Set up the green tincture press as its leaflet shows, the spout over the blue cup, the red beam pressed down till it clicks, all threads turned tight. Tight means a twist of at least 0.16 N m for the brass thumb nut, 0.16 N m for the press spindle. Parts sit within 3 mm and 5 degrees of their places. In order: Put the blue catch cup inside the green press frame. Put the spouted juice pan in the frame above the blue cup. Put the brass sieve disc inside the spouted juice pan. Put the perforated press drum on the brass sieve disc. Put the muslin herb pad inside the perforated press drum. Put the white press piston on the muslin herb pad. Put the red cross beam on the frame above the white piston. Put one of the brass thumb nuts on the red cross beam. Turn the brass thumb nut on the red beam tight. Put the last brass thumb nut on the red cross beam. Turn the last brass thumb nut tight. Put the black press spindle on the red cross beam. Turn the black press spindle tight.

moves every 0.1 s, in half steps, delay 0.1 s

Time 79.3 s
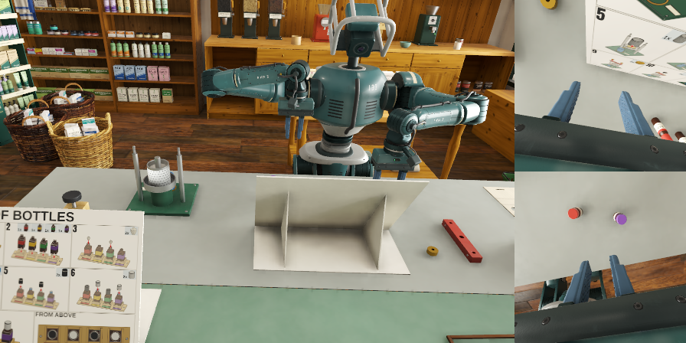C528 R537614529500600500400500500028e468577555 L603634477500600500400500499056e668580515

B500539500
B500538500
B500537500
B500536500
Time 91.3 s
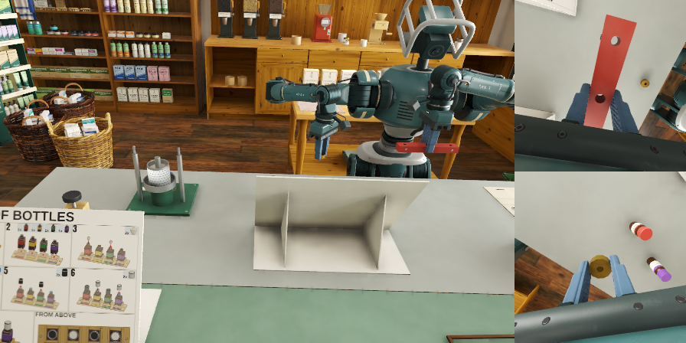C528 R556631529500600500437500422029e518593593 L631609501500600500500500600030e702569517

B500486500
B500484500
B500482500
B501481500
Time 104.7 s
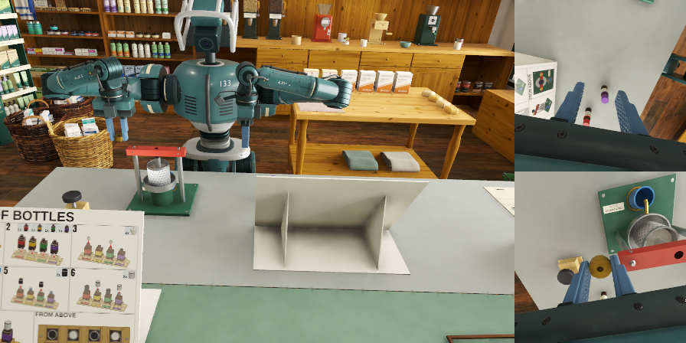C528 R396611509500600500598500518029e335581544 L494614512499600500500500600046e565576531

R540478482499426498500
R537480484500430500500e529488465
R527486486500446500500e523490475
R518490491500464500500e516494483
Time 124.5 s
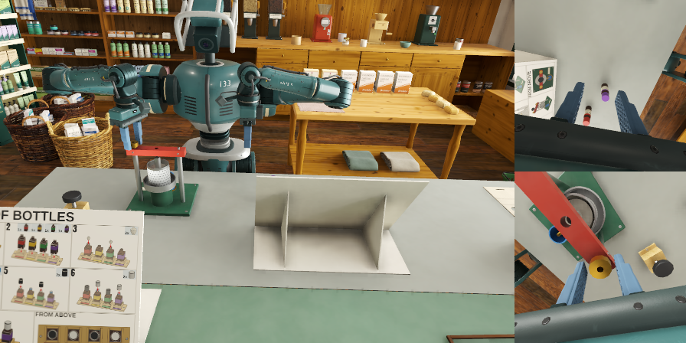C528 R406616506500600500480500402040e339576539 L495614512500600500500500600046e565576531

R500500500500388500500e502510495
R500500500499388498500
R500500500497388499500
R499500498498388501500e501506497
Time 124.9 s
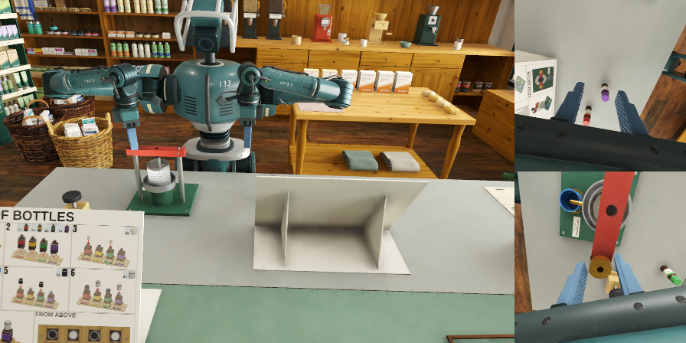C528 R406616506501600500559499419040e339579538 L495614512500600500500500600046e565576531

R500500500500388500500
R500500500500388500500
R500500500500388500500
R500500500500388500500e503504496
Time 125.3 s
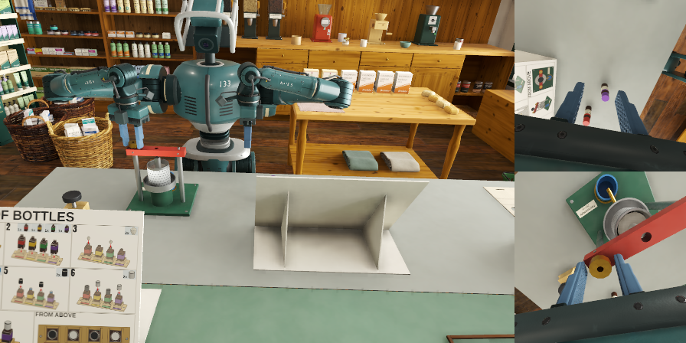C528 R406616506500600500599500489040e340581537 L495614512500600500500500600046e565576531

R500500500500390500500
R500500500498390501500
R500502500500388500500
R500500500500398500460
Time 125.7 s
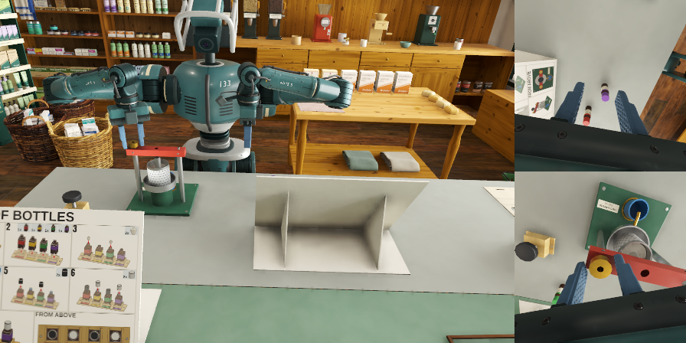C528 R406616506500600500576500565040e340583536 L495614512500600500500500600046e565576531

R500500500500456500500
R500500500500522500500e499492503
R500500500500572500500
R500500500500600500500
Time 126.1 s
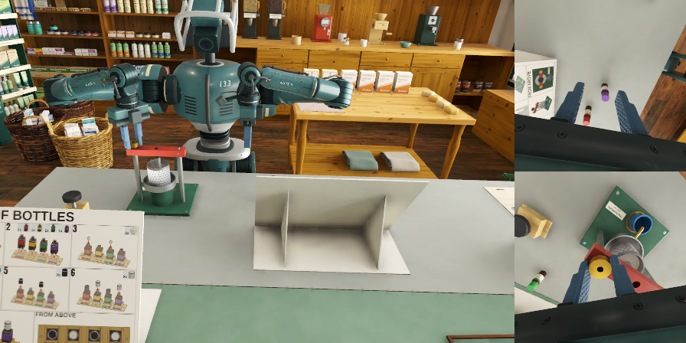C528 R406616506500600500578500563029e340582536 L495614512500600500500500600046e565576531

R500500500500610500500
R500500500500612500500e496486506
R500500500500612500500
R500500500500612500500
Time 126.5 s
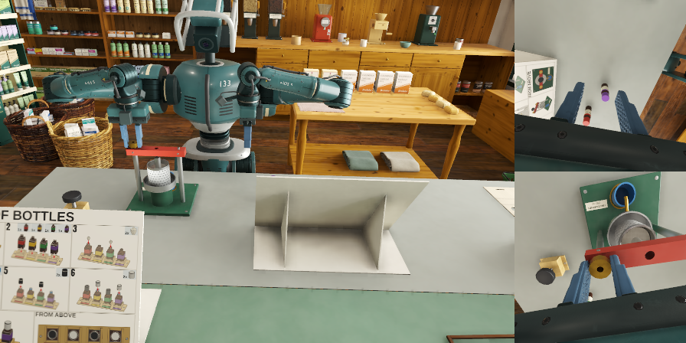C528 R406616506500600500599500486029e340580537 L495614512500600500500500600046e565576531

R500500500500612500500
R500500500500612500500e498488505
R500500500500612500500
R500500500500612500500
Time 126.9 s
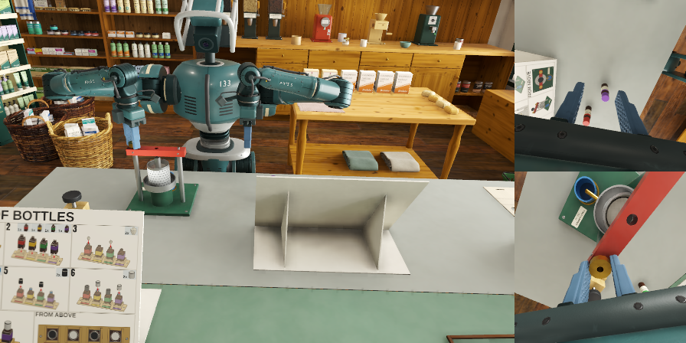C528 R406616506500600500557500418029e340578538 L495614512500600500499500600046e565576531

R500500500500612500500e498488505
R500500500500612500500
R500500500500612500500
R500500500500612500500e497484508
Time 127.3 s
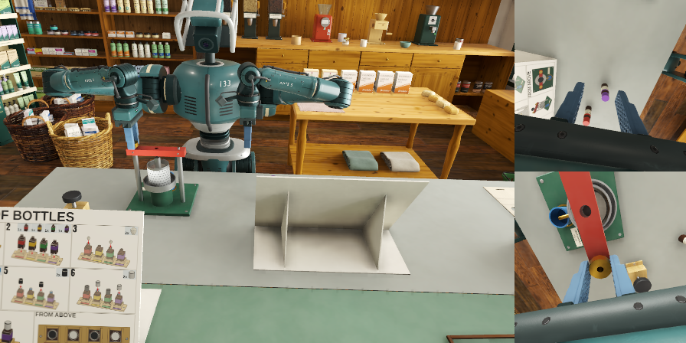C528 R406616506500600500478500403029e339576539 L495614512500600500499500600046e565576531

R500500500500612500500
R500500500500612500500
R500500500500612500500
R500500500500612500500e500488504
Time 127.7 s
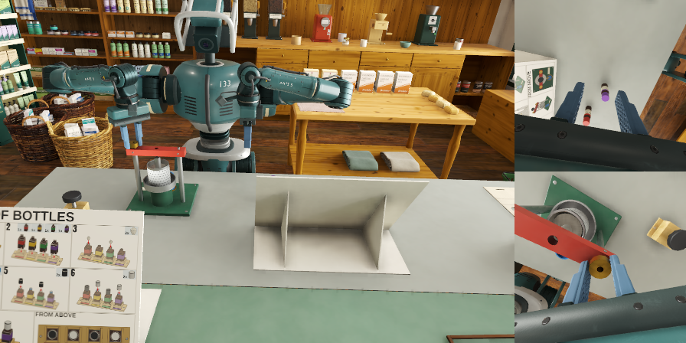C528 R406616506500600500413500451029e339574540 L495614512500600500500500600046e565576531

R500500500500612500500
R500500500500612500500
R500500500500612500500e501486506
R500500500500612500500
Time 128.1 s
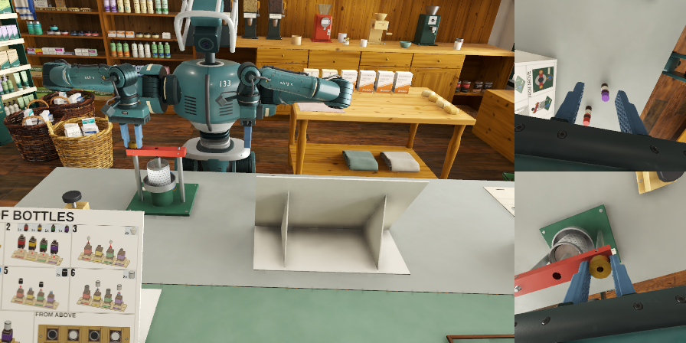C528 R406616506500600500405500531029e340571541 L495614512500600500500500600046e565576531

R500500500500612500500
R500500500500612500500e501486506
R500500500500612500500
R500500500500612500500
